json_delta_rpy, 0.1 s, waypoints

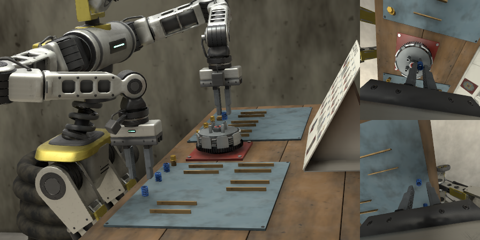R 284 -356 56, 0 0 -100, -100 -1 0, 32. L 398 21 114, 0 0 -100, 100 1 0, 16. Base. Camera 801 -1585 471, -31 93 -22, 95 29 -10

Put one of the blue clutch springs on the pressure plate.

{"right": {"position": {"x": 0.3, "y": 1.3, "z": 0.3}, "rotation": {"roll": 0.0, "pitch": -0.2, "yaw": 0.5}}, "left": {"position": {"x": 0.0, "y": 0.0, "z": -4.0}, "rotation": {"roll": 0.1, "pitch": 0.1, "yaw": -0.6}, "grip": 0.10}, "base": {"forward": -0.3, "left": 0.1, "turn_left": 0.0}}
